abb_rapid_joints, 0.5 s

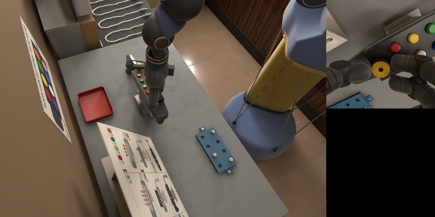R joints -16 133 -6 108 -51 30 -70, 609 -655 160, 0 0 -100, -97 -23 0, 23, tips 0 -24 158, 15 22 160, -15 22 160. Torso joints 579. Base. Camera 992 -527 769, -49 -12 -86, -34 94 6
MoveAbsJ [-15.8,132.9,-6.3,108.3,-51.3,30.3,-69.9], vmax, fine, tool0;
g_MoveTo 23.2;
Set_thumb [0.0,-23.7,158.5];
Set_index [15.2,22.1,159.9];
Set_middle [-15.2,22.0,159.9];
Set_torso [578.8];
Set_base [0.0,0.0,0.0];

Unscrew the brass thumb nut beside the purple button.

MoveAbsJ [-15.7,127.0,-0.2,107.6,-60.3,27.5,-16.3], vmax, fine, tool0;
Set_thumb [0.0,-23.6,158.5];
Set_index [15.2,22.3,159.8];
Set_middle [-15.2,22.2,159.8];
Set_base [-0.2,-0.1,0.0];
